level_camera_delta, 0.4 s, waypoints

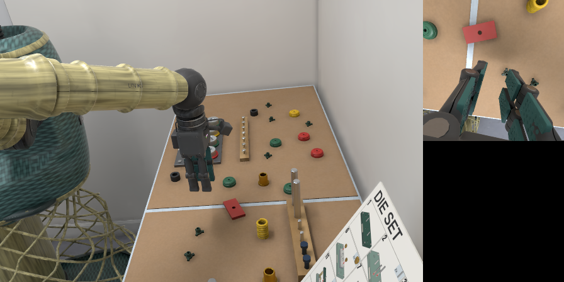R -93 542 786, 0 100 0, -19 0 -98, 30. Base. Camera 676, -6 49 87, 99 13 0

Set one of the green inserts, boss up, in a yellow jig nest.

R475585378500517500500 B500500500
